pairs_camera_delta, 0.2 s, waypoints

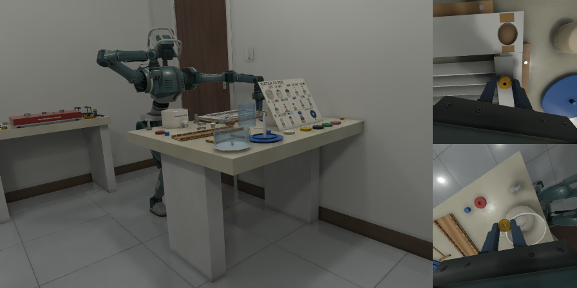R -359 -320 1822, 6 97 23, -40 -18 90, 24. L 312 -253 2215, 6 97 22, 39 18 -90, 33. Base. Camera 1055, -6 -97 -22

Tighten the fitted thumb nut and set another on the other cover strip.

R: position x=+0 y=+0 z=+0 grip=-24 | L: rotation rx=-1.6 ry=-28.2 rz=-6.4 | base forward=+0 left=+0 turn_left=+0.0
